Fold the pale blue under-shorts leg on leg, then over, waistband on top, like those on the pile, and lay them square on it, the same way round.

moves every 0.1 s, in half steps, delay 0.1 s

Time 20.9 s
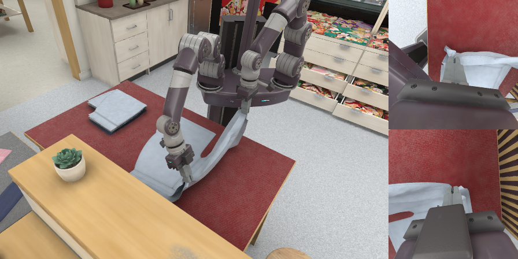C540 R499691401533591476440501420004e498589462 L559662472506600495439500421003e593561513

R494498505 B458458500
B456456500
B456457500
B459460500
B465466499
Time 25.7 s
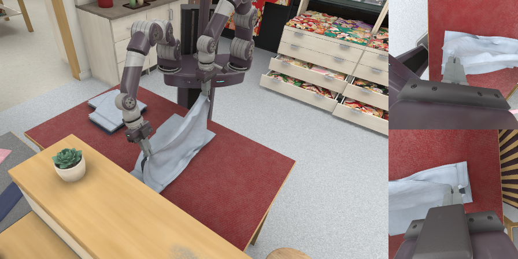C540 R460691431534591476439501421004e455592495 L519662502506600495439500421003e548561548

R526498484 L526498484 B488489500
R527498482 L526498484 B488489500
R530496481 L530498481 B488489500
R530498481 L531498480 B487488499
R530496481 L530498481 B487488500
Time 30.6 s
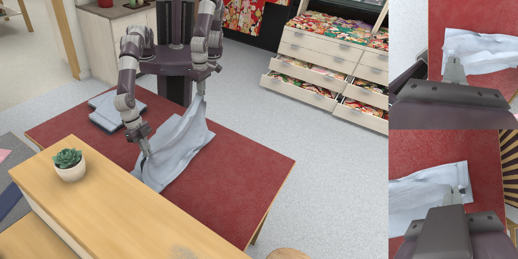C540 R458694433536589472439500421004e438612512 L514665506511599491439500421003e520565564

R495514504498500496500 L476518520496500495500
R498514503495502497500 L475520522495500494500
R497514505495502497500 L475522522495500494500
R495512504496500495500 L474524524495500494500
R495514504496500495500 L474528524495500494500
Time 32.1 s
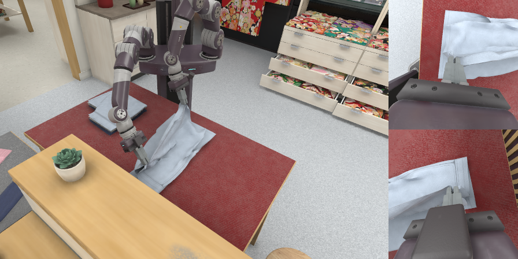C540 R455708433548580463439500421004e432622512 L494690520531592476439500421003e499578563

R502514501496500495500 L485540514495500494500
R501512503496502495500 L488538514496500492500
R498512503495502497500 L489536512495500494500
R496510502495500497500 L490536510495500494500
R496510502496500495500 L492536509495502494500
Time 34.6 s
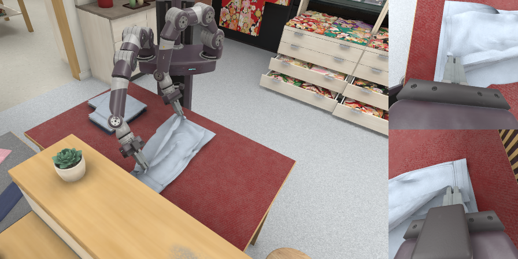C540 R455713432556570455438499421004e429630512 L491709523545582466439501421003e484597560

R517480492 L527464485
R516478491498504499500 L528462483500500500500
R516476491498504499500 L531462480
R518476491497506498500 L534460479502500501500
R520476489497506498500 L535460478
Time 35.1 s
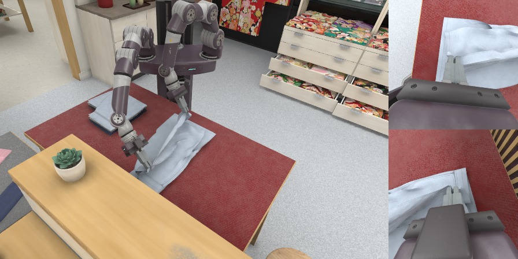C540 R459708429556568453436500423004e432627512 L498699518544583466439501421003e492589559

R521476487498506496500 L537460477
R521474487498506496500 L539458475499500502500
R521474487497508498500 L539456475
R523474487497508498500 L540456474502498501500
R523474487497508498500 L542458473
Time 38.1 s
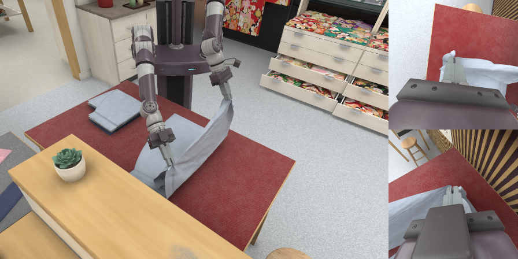C540 R483683410542557429414500449004e450619513 L544655484540586470439500421003e526567559

R498498503
hold
L499498502
R499498504
hold
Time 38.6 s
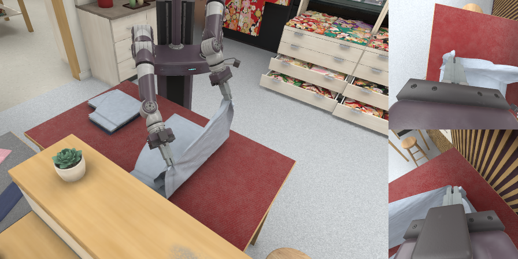C540 R483683410542557429414500449004e450619513 L544655484540586470439500420003e526567559

hold
hold
hold
hold
hold
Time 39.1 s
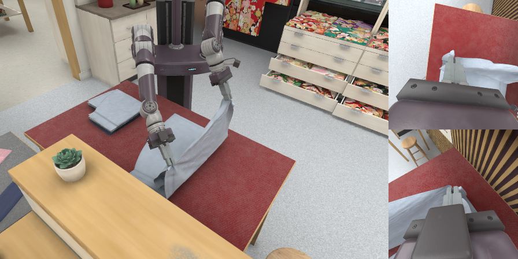C540 R483683410542557429414500449004e450619513 L544655484540586470439500421003e526567559

hold
hold
hold
hold
hold
R501494503 L501496503
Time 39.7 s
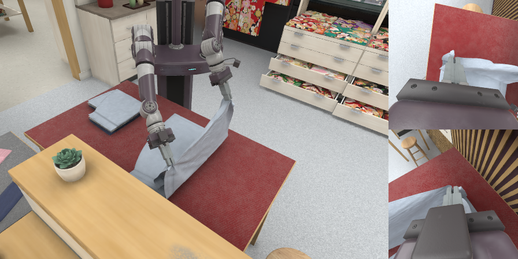C540 R483683410542557429414500449004e450619513 L544655484540586470439500421003e526567559

R502488501502502501500 L501494503499502502500
R502484501 L502494501
R503482499500504500500 L502494501
R503480499 L503494502
R506480499 L503494502
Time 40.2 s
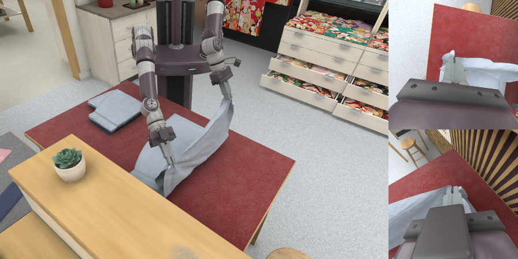C540 R483680410540558429413500451004e450617513 L544654484539587469439500421003e526567560

R506478499500502500500 L502494501
R504482501 L502494501
R503482499498502499500 L501494503
R502486501 L501494503
hold
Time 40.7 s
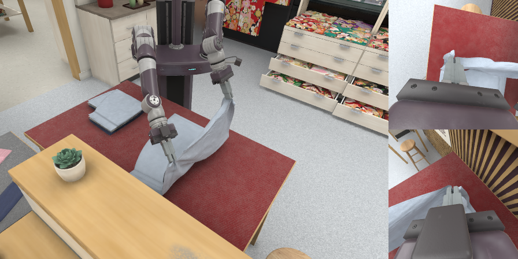C540 R485676409539558428412500452004e451614513 L544653484539587469439500421003e526566560

hold
hold
hold
hold
hold
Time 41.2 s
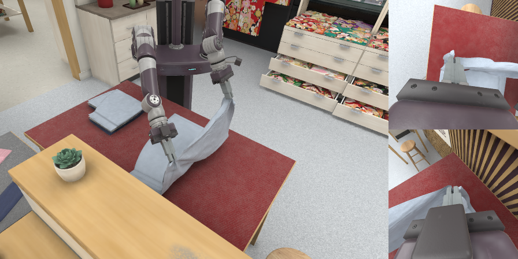C540 R485676408539557428412500452004e452614513 L545653484539587469439500421003e526566560

hold
hold
hold
hold
hold
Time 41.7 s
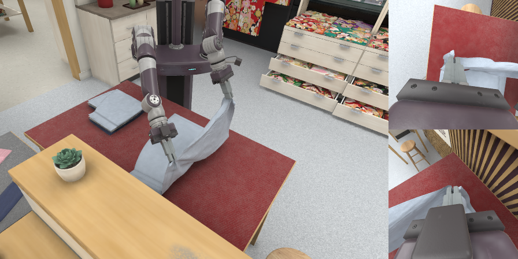C540 R485676408539557428412500452004e451614513 L545653484539587469439500421003e526566560

hold
hold
hold
R495500507 L495498504
R492500509 L490498508503498499500
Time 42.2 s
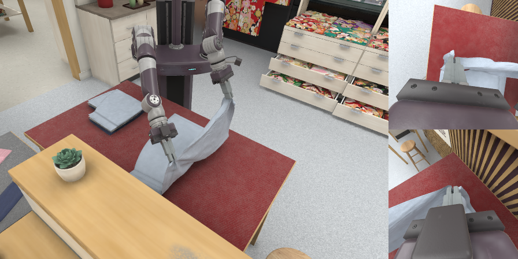C540 R485676409539557428412500452004e451614513 L544653484539587469439500421003e526566560

R489500509502498501500 L488498511
R490502510 L487500513500500500500
R489502512502496501500 L487500513
R488502514 L487500513
R485508514502496501500 L485506514
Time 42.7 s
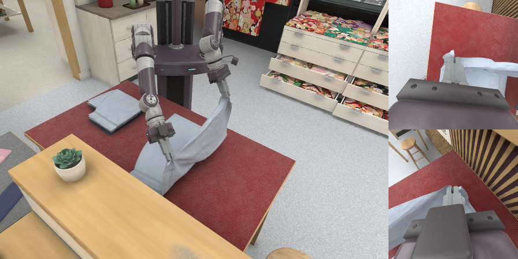C540 R483676410540558429413500451004e450613514 L541653486539587470439500421003e525566561

R484514513502496501500 L484512516
R481520516502494501500 L481516516
R481520516502494501500 L479518517
R480520518502494501500 L479520517
R479522520503494502500 L479522520
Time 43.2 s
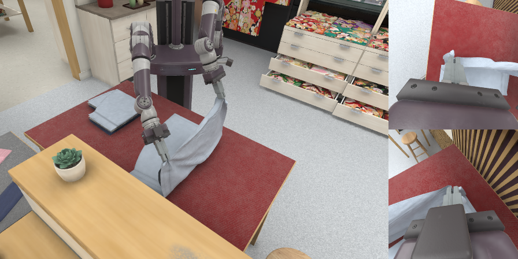C540 R478681414543560432416500446004e447613514 L536657490540587470439500421003e523566562

R478524519503494502500 L479524520
R478526519502492501500 L476526520
R476526520502492501500 L476528520
R476528520503492502500e483508496 L476528520
R475528522503492502500e483506493 L475530522
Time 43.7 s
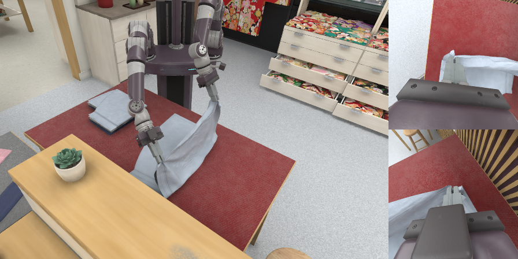C540 R472688418546562437419500441004e443615514 L530665494540587470439500421003e520568562

R475530522503492502500 L474530524
R475530522502492504500 L474530524
R473530522502492504500 L473530522
R474532524503492502500 L473534522
R474534524503492502500 L471534524
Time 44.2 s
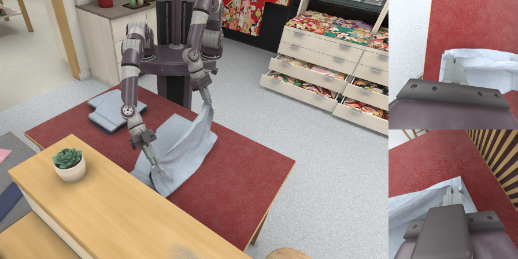C540 R465697424549565442424500435004e438618514 L523673500540587470439500421003e516571560

R473532522503492502500 L473534525
R473530522502490501500 L473534525
R473532522502490504500 L473534525
R474532524502492504500 L473534522
R476526520502492501500 L473534522
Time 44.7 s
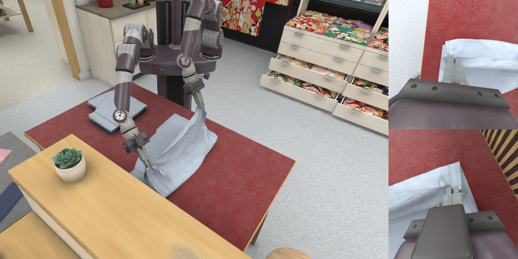C540 R458706429552567448430500429004e433623513 L516683505540587470439500421003e510575559

R480524518502494501500 L471534524
R483520515502494504500 L473534525
R485516514 L473534525
R488514514502496501500 L474534524
R488514514502496501500 L474534524
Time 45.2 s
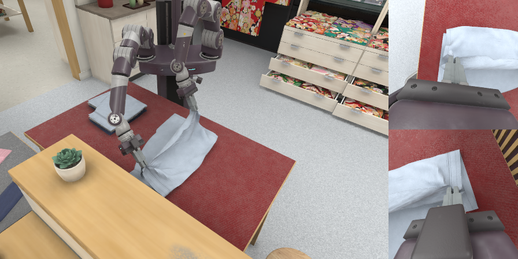C540 R453712433554569452433500426004e429626513 L508692511540587470439500421003e503581558

R489510509501496503500 L473532522
R492508509 L474532524
R494506508500496500500 L475532522
R494504508 L475532522
R494504508502498501500 L475530522
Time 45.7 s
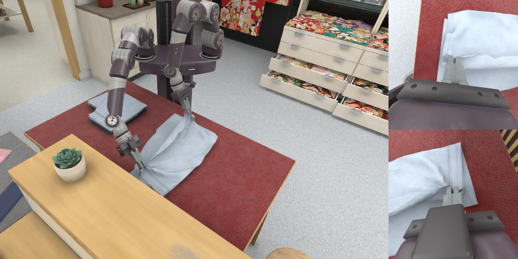C540 R450715435555570454436500423004e427628513 L501702517540587470439500421003e496588557

R494504508 L478528521
R495502507499498502500 L479528520
R497500505499498502500 L479528520
R497500505 L478526519
L480524518
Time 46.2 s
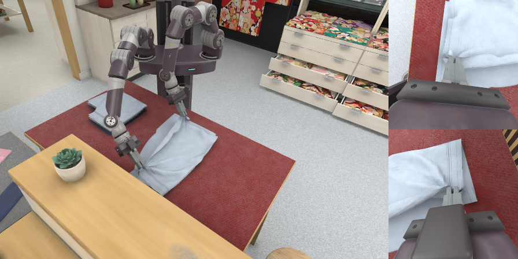C540 R449717436555570455437500422004e426629513 L494710522540587470439500421003e489595558

R499500504500498500500 L480520518
R499498504 L483518518
R498498506 L484514516
R499498504 L484512516
R498500503 L485510514500500500500
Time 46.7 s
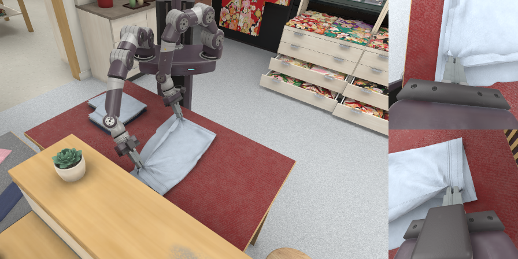C540 R448717437556570456438500422004e425629514 L489715525539587470439500421003e484600560

L487508513
R501498503502498501500 L487504513
R501498503 L489502512
L492502512
R501498503 L493504510
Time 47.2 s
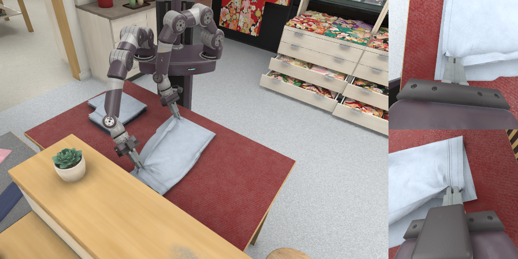C540 R448718438556571457439500421004e425630513 L485717528540587470439500421003e481602561

L495502507
hold
hold
hold
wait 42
R499498502498500499500 L501500506498500496500
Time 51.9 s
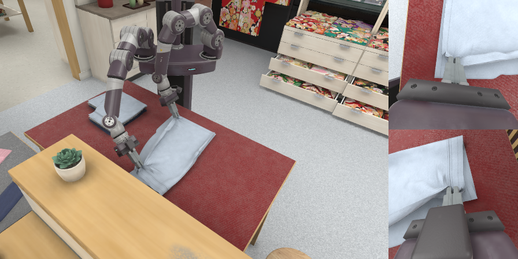C540 R448718438556571457439500421004e425630513 L484717529539587470439500421003e480603562

R498500503497500498500 L500500507495500494500
R498500503497500498500 L498502511492500490500
R498500503497500498500 L495502511492500490500
R496500502497500498500 L498502511491500489500
R496502502498502496500 L498502511491500489500
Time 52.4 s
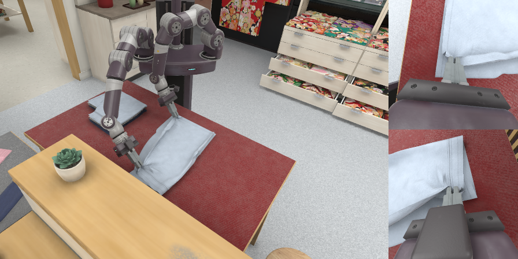C540 R447718438557569456439500421004e424631514 L483718530545582465439500421003e476606564

R496502502498502496500 L500504510492500490500
R499500502497500498511 L499502509496500492512
Le462500488
L501500503499500497500
hold
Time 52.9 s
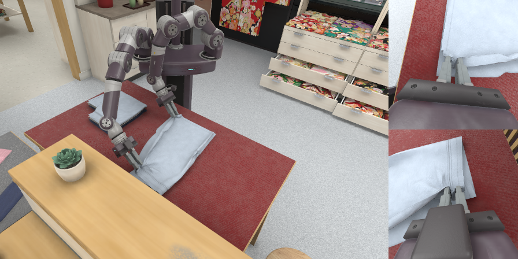C540 R446719438559567454439500421015e423632514 L483719532551577461439500421015e473610567

R501498503500500500515 L502498501500500500515
R501498503
R501498503500500500515 L501498503499500502515
hold
hold
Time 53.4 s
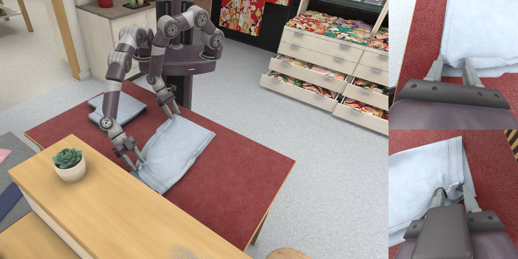C540 R446719438559567454439500421045e423632514 L483719532551577461439500421045e473610567

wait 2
R498496506501500503500 L499498504503500502500
R493494510504500505500 L494496508505500506500
R487492513506500509500 L490492510508500510500
R483488515506500509500 L488488511508500513500
R480484518508500510500 L487484513511500515500
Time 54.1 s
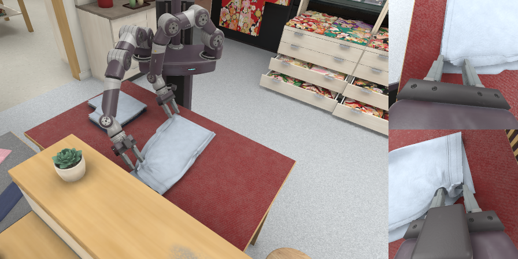C540 R444718440556571456439499421045e423630514 L481718533547581464439500421045e473607567

R480478518509500511500 L484480516513500516500
R478474519510500514500 L481476516512500518500
R476470520510500514500 L481472516512500518500
R476468520508500513500 L484470516513500516500
R478466519508500513500 L484468516513500516500
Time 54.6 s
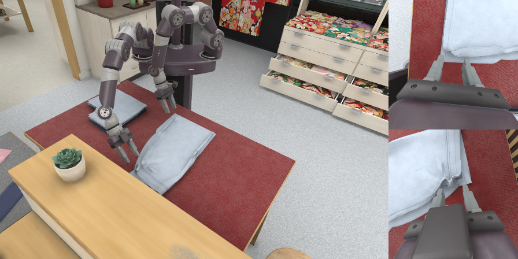C540 R438712445548579463439500421045e422619515 L476712537533591474439500421045e478597568

R480466518509500511500 L485468514513498516500
R483468518508500510500 L487470513511498515500
R485474514506500509500 L488476511509500511500
R488478511505500506500 L492480509506500509500
R494486505504500505500 L497488505
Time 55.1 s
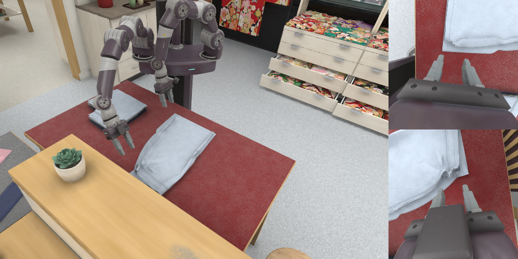C540 R433705449540586468439499421045e422609518 L472705540522596483439500421045e483588568

L501494503502500501500
hold
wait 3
R503498502
L503500502
R503496502
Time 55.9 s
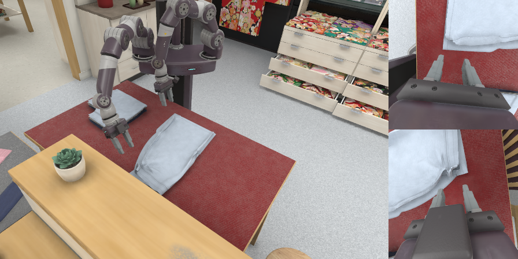C540 R432704449539587469439500421045e422608518 L472704540520597484439500421045e484586568

hold
hold
hold
R507498505502498501503 L502498497500500500503
R510498507502496504506 L506498492501498503506
R515498510503496507500 L507500486502496504500
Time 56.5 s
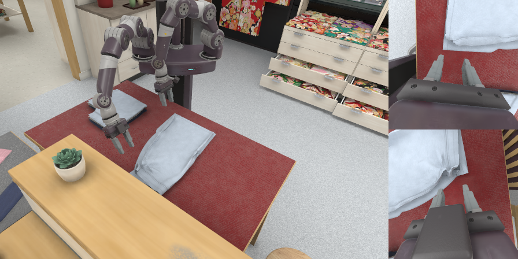C540 R433704449539587470439500421048e422608518 L472704540521597484439500421048e484586568

R521498512505494511507 L509500480504496505507
R529498515507492515500 L509500472503496507500
R534500521509490516509 L509502465504494508509
R541504525509486518500 L512504457506494509500
R544506528511486522510 L515506450507492512510
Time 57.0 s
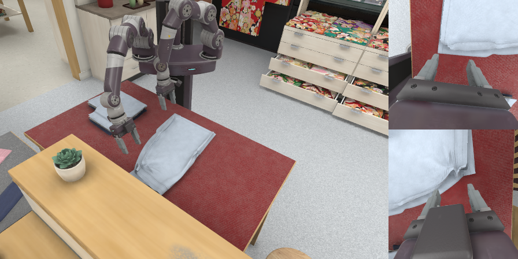C540 R439704452532592477444498417067e428605517 L474704533516598488442500418067e488587562

R548510528513484523500 L517508446507492512500
R551512528514484526509 L517512446507492512509
R550516529514484526500 L516516445507492512500
R547518527513486523507 L516520448505492511507
R541524525511488520500 L513524456503492509500
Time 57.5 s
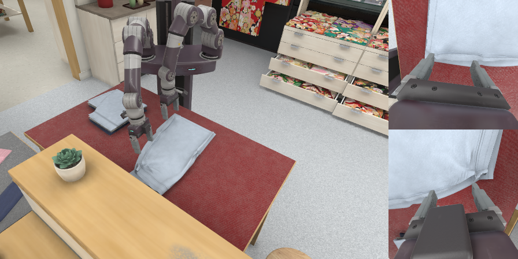C540 R451708459513599492457498410086e442605516 L478708519507600497448500415086e494591550

R534526521509488516500 L510526464503494509500
R523528516507492512500 L509526477503496507500
R512528511503496507500 L505526489
R505528506 L502528497
R502526504 L502526501
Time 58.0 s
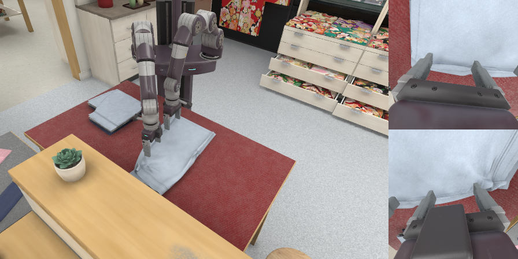C540 R458715463500600500465500406093e451611515 L480715510500600500452500412093e497598542

R501524503 L501522503
R502518501 L501518503
R502510501500500500500 L501512503
hold
hold
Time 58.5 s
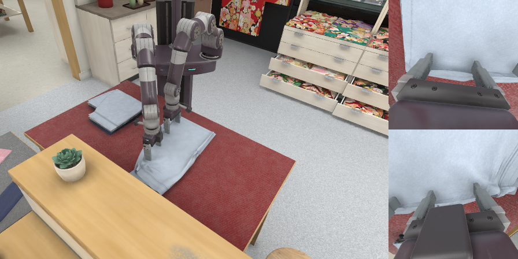C540 R459721463500600500465500406093e451616514 L480721510500600500452500412093e496603540

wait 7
R501500503
L500500500
R501500503
L502500501
R502500501
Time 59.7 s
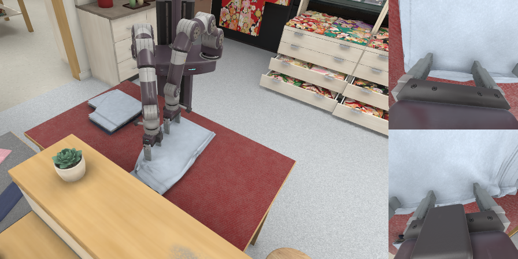C540 R459721463500600500465500406093e451616514 L480721509500600500452500412093e496603540

L501500503
R501500503 L501500503
hold
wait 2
R502500501 L502500501
L502502501
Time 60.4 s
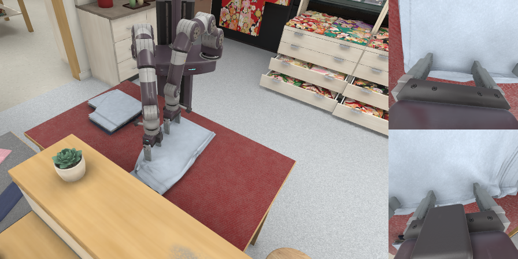C540 R459722463500600500465500406093e451617514 L480721510500600500452500412093e496603540

R501502503 L501502503
R501502503 L501502503
R501502503 L501502503
R501498503 L501498503
hold
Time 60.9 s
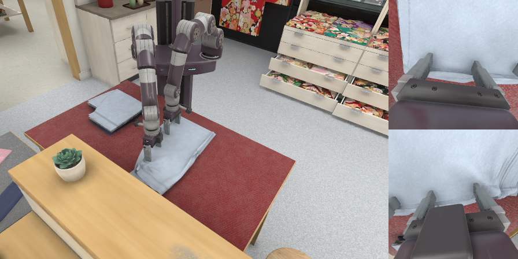C540 R459723463500600500465500406093e451617514 L480722510500600500452500412093e496604540

hold
L502498501
hold
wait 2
R495496504 L495498504
R491496506 L490498508
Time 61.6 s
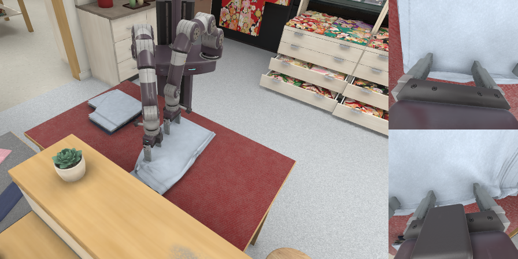C540 R459722463500600500465500406093e451617514 L480722510500600500452500412093e496604540

R485496507 L488498511
R484498509 L486498510
R485496507 L486498510
R485496507 L487498508
R485496507 L487496508
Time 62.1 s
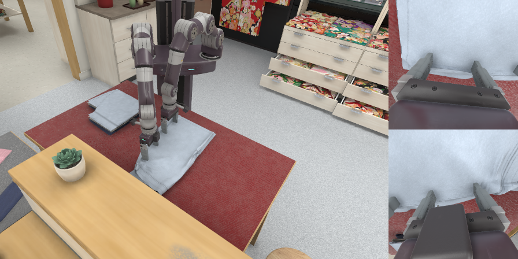C540 R455722464500600500465500406093e449615514 L477722511500600500452500412093e494604541

R485494507 L486492510
R485492507 L486492510
R484492509 L488492511
R484494509 L486494510
R485494507 L486496510
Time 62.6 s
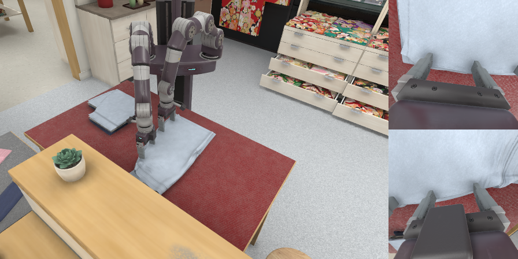C540 R451721466500600500465500406093e446613514 L473720514500600500452500412093e491603543

R485498507 L487500508
R485502507 L489502509
R485502507 L486504510
R485502507 L486504510
R485502507 L488502511
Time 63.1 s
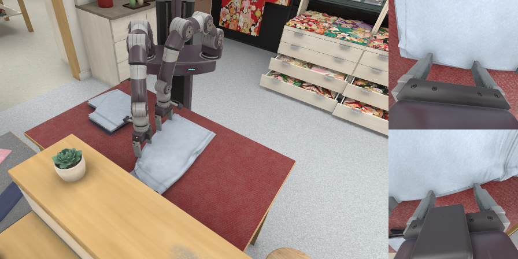C540 R446721468500600500465500406093e444612515 L469721516500600500452500412093e489604544

R485502507 L488502511
R485500507 L486500510
R484498509 L484498509
R484494509 L486496510
R484492509 L485492511
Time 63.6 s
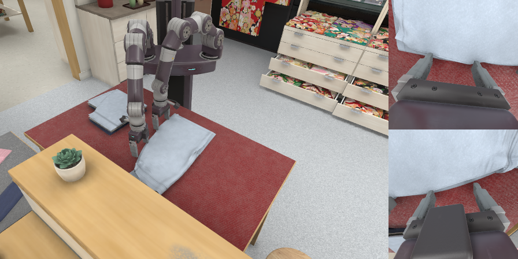C540 R442722469500600500465500406093e441611515 L465722518500600500452500412093e486604546

R483484508 L485482511
R483472508 L484474509
R485462507 L487464508
R489454509 L489456509
R491450506 L492450509
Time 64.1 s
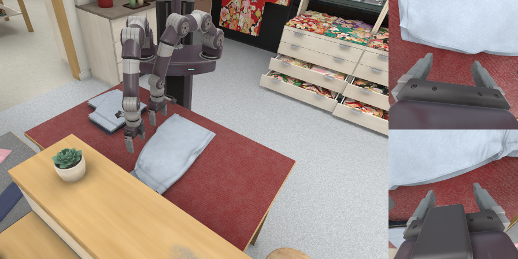C540 R438716471501600500465500406093e439606517 L461716520500600500452500412093e485601549

R494452505 L494452505
R495462504 L498462503
R498472503 L499472502
L501484503
R502494501
